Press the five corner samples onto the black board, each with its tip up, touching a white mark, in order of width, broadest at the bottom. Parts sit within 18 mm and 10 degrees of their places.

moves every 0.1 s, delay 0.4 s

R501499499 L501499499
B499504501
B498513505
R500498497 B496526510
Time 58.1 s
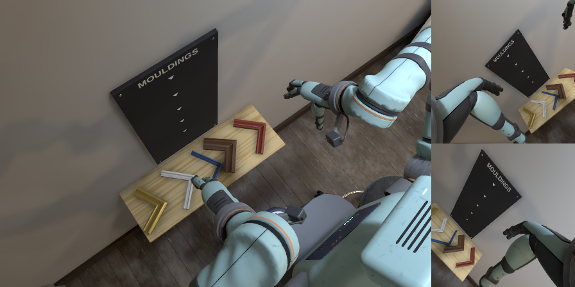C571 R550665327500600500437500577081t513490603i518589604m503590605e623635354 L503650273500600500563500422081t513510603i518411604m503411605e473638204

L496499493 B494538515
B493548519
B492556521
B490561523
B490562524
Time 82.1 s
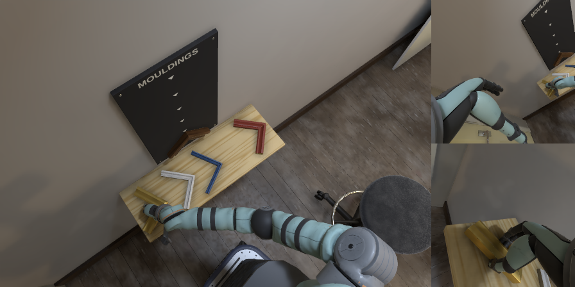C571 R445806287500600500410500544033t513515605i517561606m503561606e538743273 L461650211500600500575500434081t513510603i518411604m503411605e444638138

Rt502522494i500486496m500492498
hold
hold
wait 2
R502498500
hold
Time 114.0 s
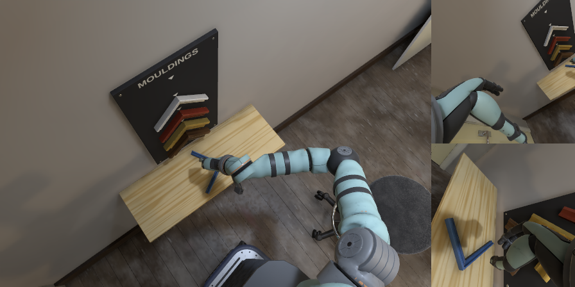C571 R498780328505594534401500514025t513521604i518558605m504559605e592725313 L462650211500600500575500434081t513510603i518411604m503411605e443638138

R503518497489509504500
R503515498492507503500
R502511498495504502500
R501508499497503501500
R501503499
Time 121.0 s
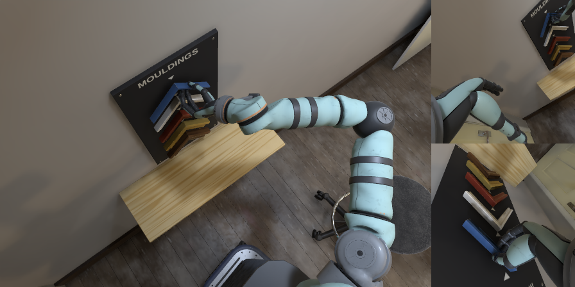C571 R483685351441500581442570458010t513527604i518550605m504551605e593676325 L462650211500600500575500434081t513510603i518411604m503411605e443638138

hold
hold
R498499503
hold
R499499502t501512496i499492497m500497499
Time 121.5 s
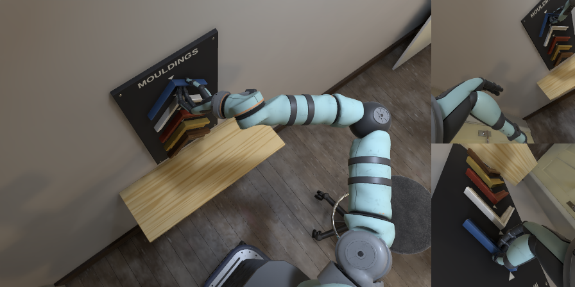C571 R482685353441500581442569457010t513527604i518550605m504550605e591677325 L462650211500600500575500434081t513510603i518411604m503411605e443638138

Rt500504499i500497499m500499500
R499499501t500499500i500501500m500501500
R500499500t500499500i500501500m500501500
R501498499t500499500i500502500m500502500
Rt500498500i500503500m500503500
R503498497t500494500i500508500m500506500
R507499490t500492500i500508500m500506500
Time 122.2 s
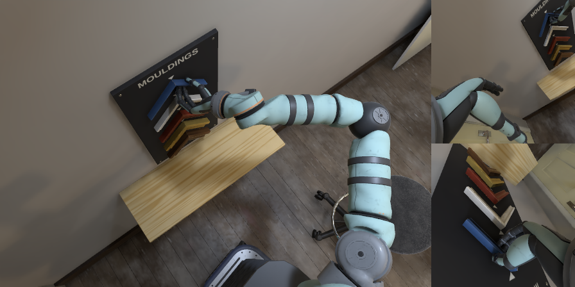C571 R481685353441500581442569457013t513526604i519550605m504551605e591677325 L462650211500600500575500434081t513510603i518411604m503411605e443638139

R512499483t500497500i499503500m500502500
R518498475t500495500i499505500m500506500
R523498469t500498500i500503500m500504500
R525498466t500493500i500508500m500509500
R523498468t500488500i500512500m500512500
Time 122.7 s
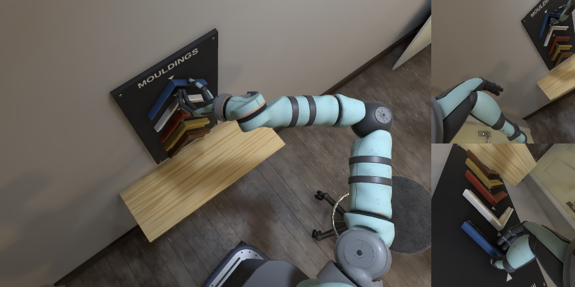C571 R483685351441500581442569457026t513520604i518558605m504557605e592677325 L461650212500600500575500434081t513510603i518411604m503411605e443638138

R518499475t500484500i500516500m500516500
R512499483t500482500i500517500m500517500
R506499491t500483499i500515500m500518500
Rt500487498
Rt500493499i500506499
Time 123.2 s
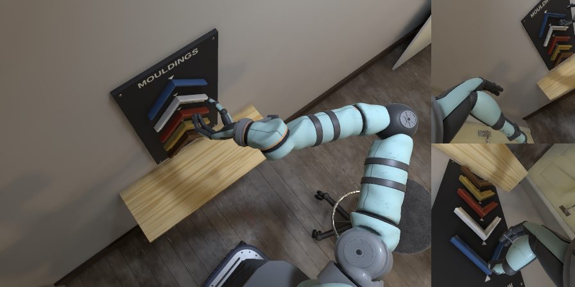C571 R494685336441500581442570458041t513513604i518566605m504567605e603672322 L462650211500600500575500434081t513510603i518411604m503411605e443638138

hold
hold
hold
hold
hold
hold
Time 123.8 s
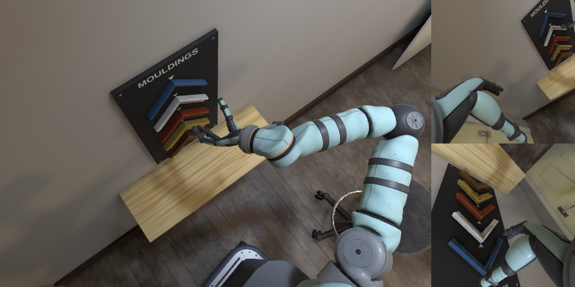C571 R497685332441500581442570457081t513489603i518589604m503589605e606671320 L462650212500600500575500434081t513510603i518411604m503411605e443638139

hold
hold
hold
hold
hold
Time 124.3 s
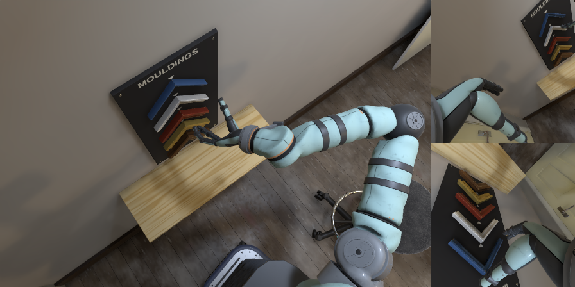C571 R497685332441500581442570457081t513489603i518589604m503590605e606671320 L462650212500600500575500434081t513510603i518411604m503411605e443638139

hold
hold
hold
hold
hold
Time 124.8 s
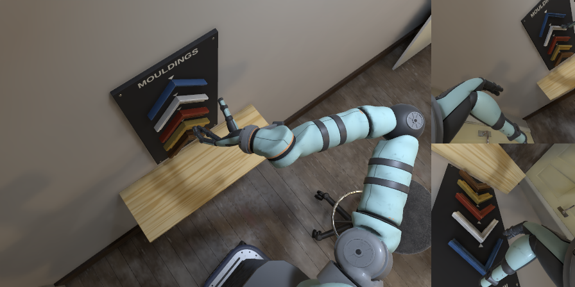C571 R497685332441500581442570457081t513489603i518589604m503590605e606671320 L462650212500600500575500434081t513510603i518411604m503411605e443638139

done
